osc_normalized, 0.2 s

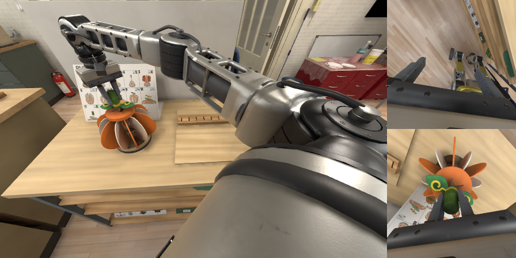R 605 -175 236, 0 -1 -100, -5 100 -1, 29. L 280 250 302, 0 0 -100, 0 -100 0, 110. Base. Head -48 45. Camera 95 -60 503, 47 -52 -71, -74 -67 0

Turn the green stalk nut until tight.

[-0.001, -0.002, 0.006, 0.005, -0.002, 0.004, 1.00, 0.000, 0.000, 0.000, 0.000, 0.000, 0.000, -1.00, 0.000, 0.000, 0.000, 0.000, 0.000]
